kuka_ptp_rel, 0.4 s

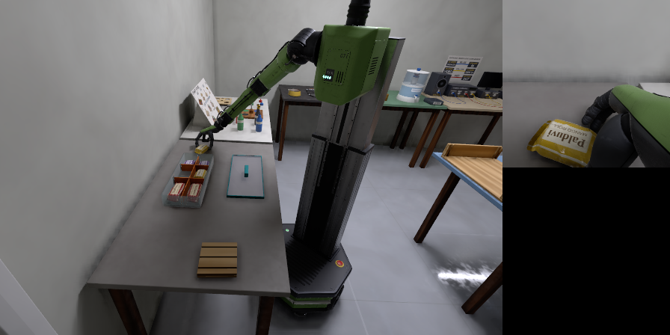R joints -28 50 36 23 115, 188 -674 773, 46 20 -86, 38 -92 -1, 65, tips 15 6 124, 24 87 126, 6 87 126, -10 40 66. Torso joints 803. Base. Camera 968 371 1433, -65 -55 -53, -67 74 5

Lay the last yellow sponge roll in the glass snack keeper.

PTP_REL {A1 -0.05, A2 0.03, A3 0.12, A4 -0.10, A5 0.03}
GRIP(48.8)
SET_thumb({thumb_x -0.4, thumb_y 11.8, thumb_z -0.2})
SET_index({index_x 0.0, index_y -9.4, index_z 0.7})
SET_middle({middle_x 0.0, middle_y -9.6, middle_z 0.0})
